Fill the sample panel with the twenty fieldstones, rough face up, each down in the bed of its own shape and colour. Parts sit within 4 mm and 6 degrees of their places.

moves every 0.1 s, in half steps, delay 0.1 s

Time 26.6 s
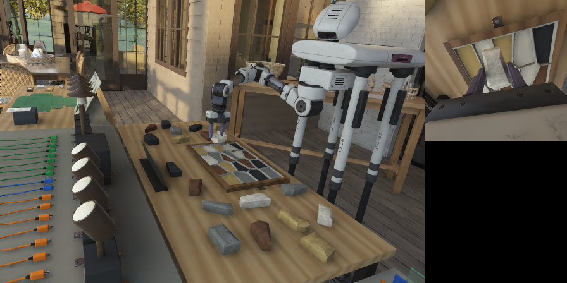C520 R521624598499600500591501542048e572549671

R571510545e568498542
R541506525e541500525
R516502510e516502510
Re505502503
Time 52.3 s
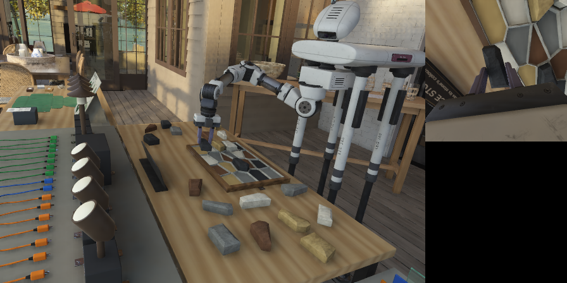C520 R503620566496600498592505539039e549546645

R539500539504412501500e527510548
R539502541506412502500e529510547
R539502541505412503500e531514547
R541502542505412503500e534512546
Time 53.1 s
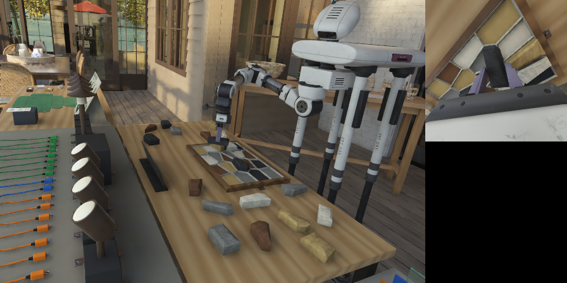C520 R519621582494600497491502600039e563551664

R539500541505412503500e543516542
R539500541507412504500e543516540
R539502541507412504500e546516539
R539502541507412504500e550512538
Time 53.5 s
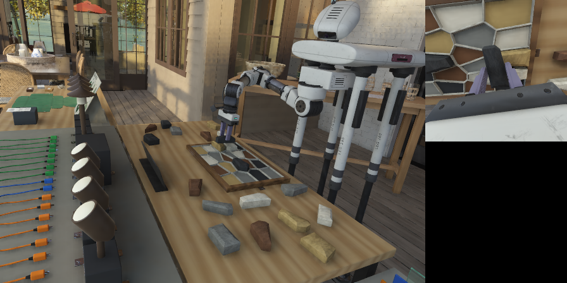C520 R527622591492600497434497575039e572555673

R539502541507412504500e551518536
R539502539507412504500e553518534
R539500539507412504500e555516533
R539500541507412504500e558516530
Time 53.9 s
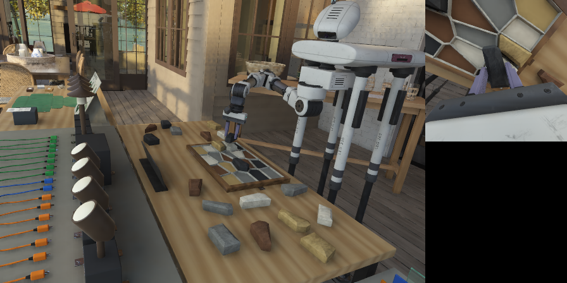C520 R535622599491600496403492521039e584558681

R539500541507412504500e561518528
R537502539507418504500e558520523
R533500533507428504500e553516520
R523500523506450502500e536510513
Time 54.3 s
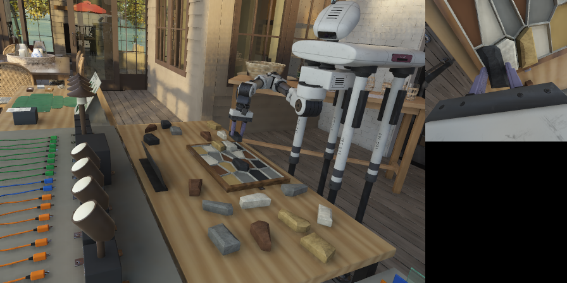C520 R543622607490599496407489464039e596562686

R511500513504470501500e519500505
R505500505e508500502
hold
hold
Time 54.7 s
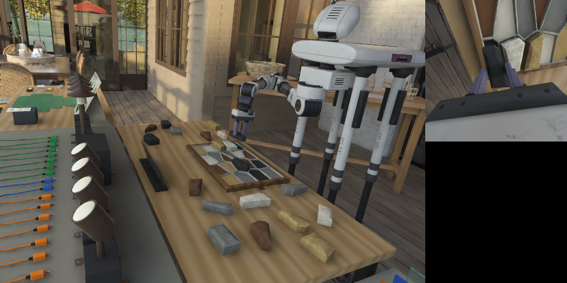C520 R544622609490599496413490452039e599563687

hold
R501516498500498500500
R501532496
R503540497500498500500
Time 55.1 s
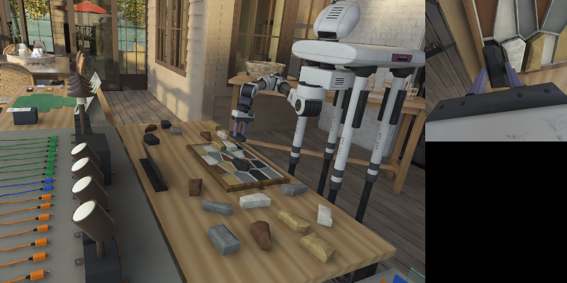C520 R545625608491599496413490451039e599563687

R503536497500498500500
R501530498
R500522500
R499516502
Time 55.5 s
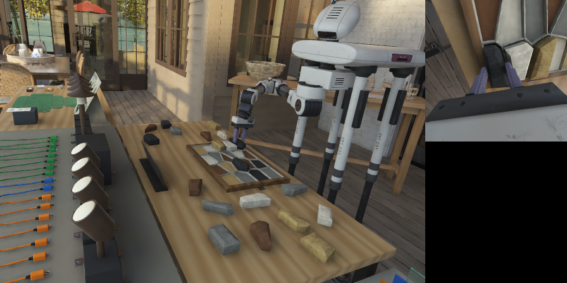C520 R545632608491599496414490450039e597568687

R499510502500500500510
R500504500500500500504
R500500500500500500508
R500488500e501488498
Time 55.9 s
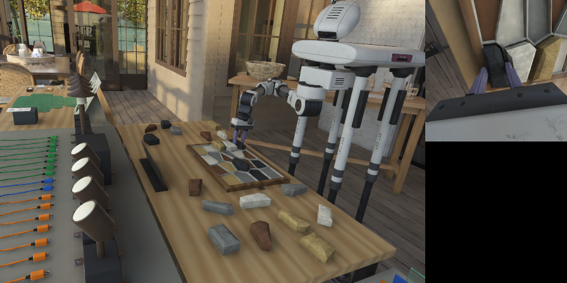C520 R545634608491599496414490450043e597569687

R500476500e502480499
R500480500
R500492500
hold
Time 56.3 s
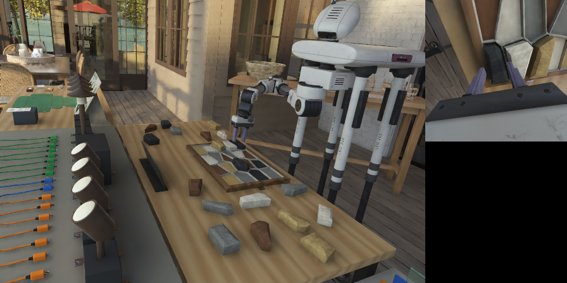C520 R545631608491599496414490450047e598566687

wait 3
R500492500
R502482494500500500526
R500470475500504500500
R503462449500508500500
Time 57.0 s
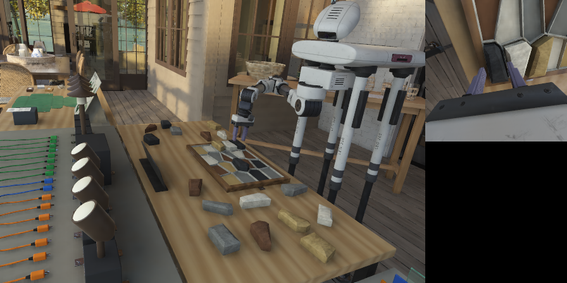C520 R545628607491599496414490451047e596565686

R506466413501514498500e407466459
R510476383499518498500e376462435
R514488367499520496500e361466414
R517496364499520498500e364474396
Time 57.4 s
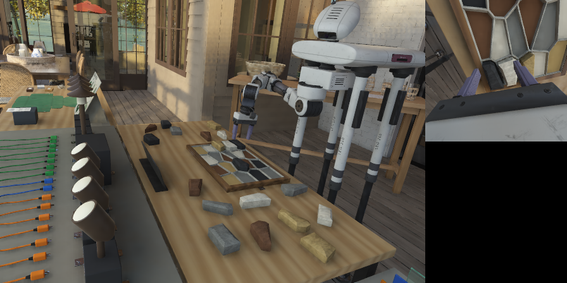C520 R546622591491600497409491459073e580559679

R523500363499522498500e373478382
R527500362497522497500e388478368
R533500364497522497500e402480359
R537500367499520498500e416486354
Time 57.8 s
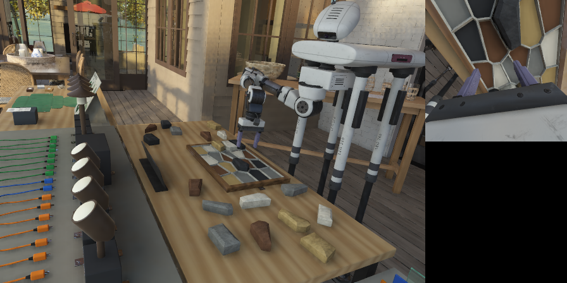C520 R550622564493600497404493473073e553554655

R540500368499520498500e433486352
R544500369499520498500e448490348
R550500370499522498500e463492350
R556500372499522498500e477496351
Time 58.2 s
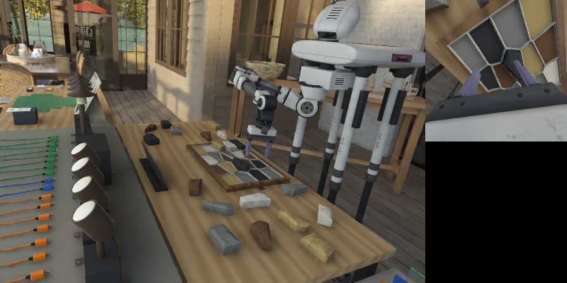C520 R560622533495600499401495489073e537550616

R559500375499520498500e491498353
R563498376499520498500e501500360
R567498379499520498500e513504361
R572500382499520498500e524504366
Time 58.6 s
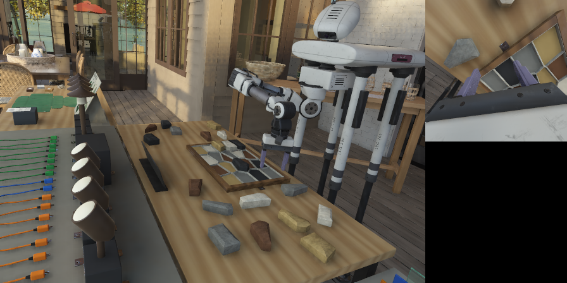C520 R572622508496600499400496505073e537550585

R575500385499522498500e536504371
R577500386499522498500e545508375
R581504389499520496500e552514381
R583510394499520496500e561516386
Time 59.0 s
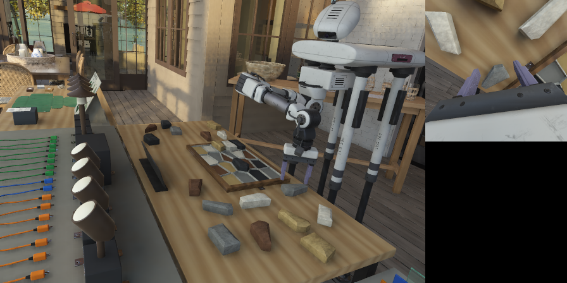C520 R587622484498600500402498520073e546552559

R581514403499520498500e564518397
R574516416498516499500e562520413
R550512441498510499500e544516443
R527508468498506499500e524510471
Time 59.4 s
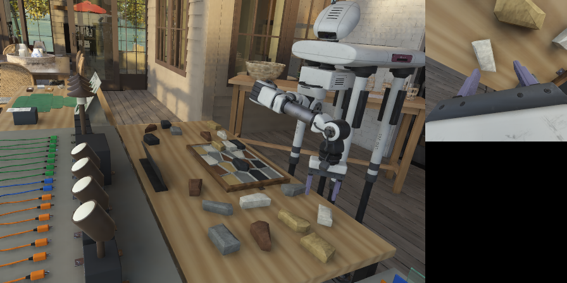C520 R604625465499600501405499532073e558556540

R507504487e509502490
hold
hold
hold
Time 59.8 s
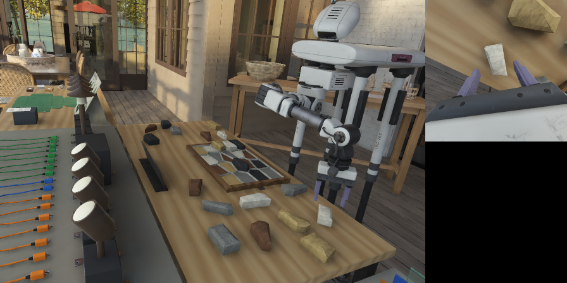C520 R606626462499600500406499534073e559556539

hold
R499520504501500498484
R500542508
R500552508502498501500
R501546504
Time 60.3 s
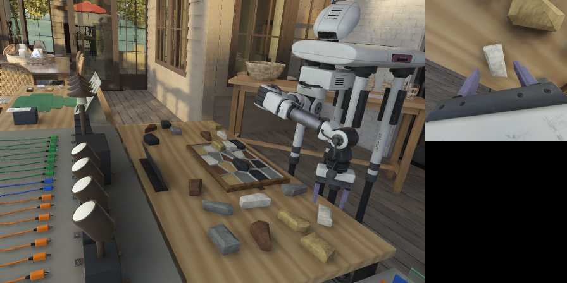C520 R606631463500600500406500534061e558560539

R501534502500500500500
R500524500
hold
R500504500
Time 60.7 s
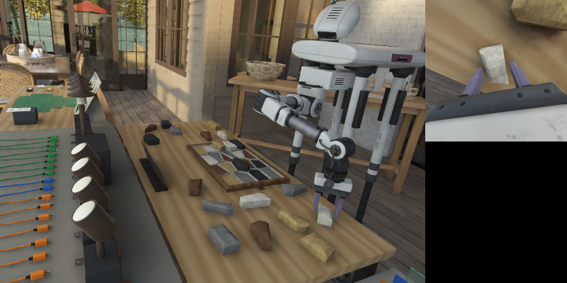C520 R606638463500600500406500533057e558563539

hold
R500500500500500500474
R500500500
hold
hold
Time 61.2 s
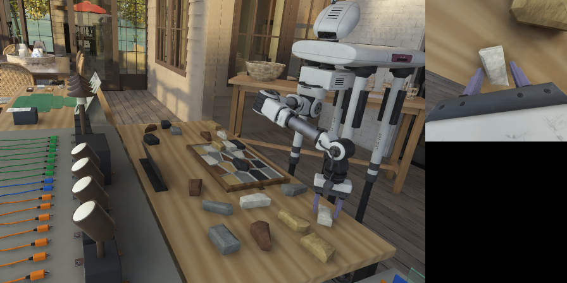C520 R606638464500600500406500533051e558563539

hold
hold
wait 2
R500484500e501484502
R500464500
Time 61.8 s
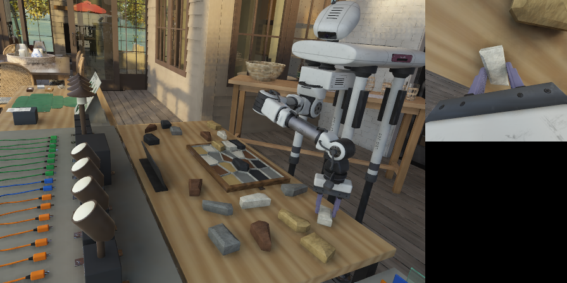C520 R606638464500600500406500533042e558563538

R500432500
R497412505500502500500e498456514
R483420525500512500500e486454529
R465446547502524499500e469462550
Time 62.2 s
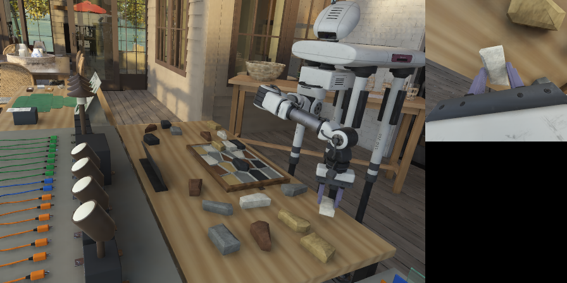C520 R605626464500600500406500534042e558556540

R442476574503538497500e449472576
R426490594503550497500e439474600
R418500609503556497500e437480616
R418500611503556497500e446480620
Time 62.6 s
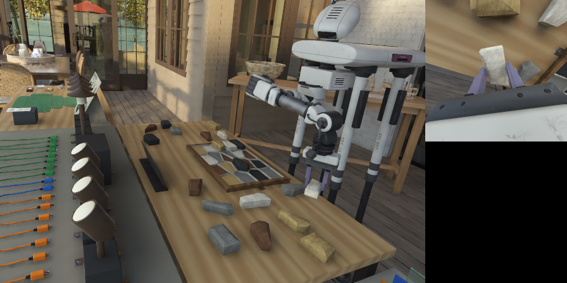C520 R593619481502600501420501560042e546548561

R418500611505556497500e447506625
R416500610505556497500e454518629
R416500610505556497500e468510630
R416498610506556500500e485492630
